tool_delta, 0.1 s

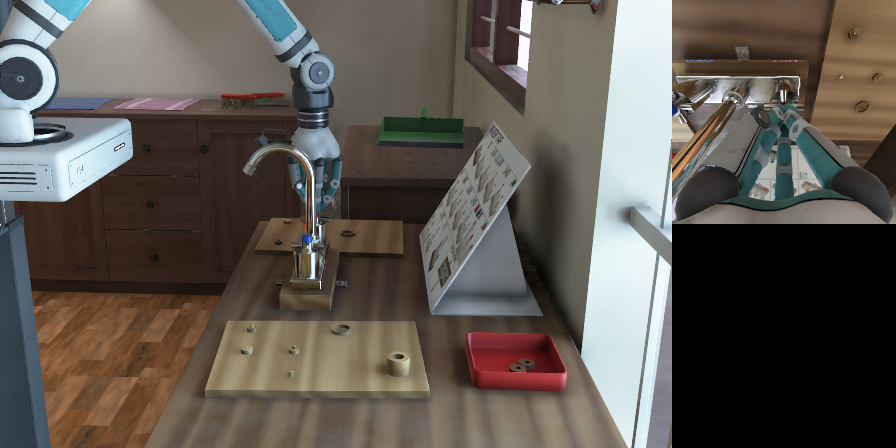R -41 414 1463, 1 100 0, 84 0 54, 3, tips 0 -9 149, 9 -2 151, 5 8 149, -6 9 148, -8 -2 151. Base. Camera 1352, 0 30 95, 100 0 0

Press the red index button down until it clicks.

R501501501500500500542t500474499i524491498m515521498r485520498l475492498 B500500500
